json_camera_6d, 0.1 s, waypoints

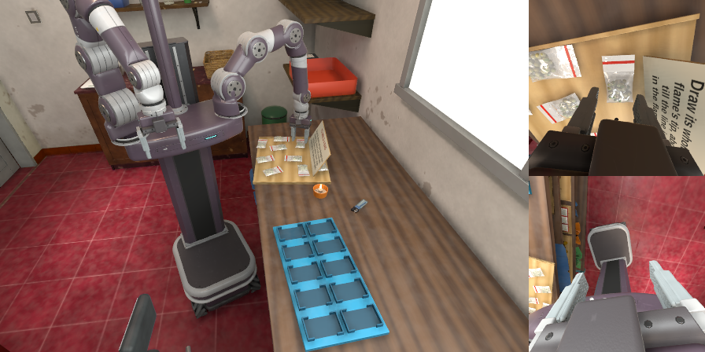R -301 -84 883, 4 79 61, -90 30 -33, 94. L 175 -182 1424, 4 79 61, 92 22 -34, 54. Base. Camera 785, -4 -79 -61
{"right": {"position": [-0.301, -0.084, 0.883], "rotation": [0.442, 0.535, -0.720, -0.896, 0.299, -0.328], "gripper": 0.094}, "left": {"position": [0.175, -0.182, 1.424], "rotation": [0.401, -0.569, 0.718, 0.915, 0.215, -0.341], "gripper": 0.054}, "base": [0.000, 0.000, 0.000]}

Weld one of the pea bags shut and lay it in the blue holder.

{"right": {"position": [-0.301, -0.083, 0.883], "rotation": [0.442, 0.535, -0.720, -0.896, 0.299, -0.327], "gripper": 0.094}, "left": {"position": [0.180, -0.182, 1.437], "rotation": [0.191, -0.605, 0.773, 0.981, 0.083, -0.177], "gripper": 0.054}, "base": [0.000, 0.000, 0.000]}
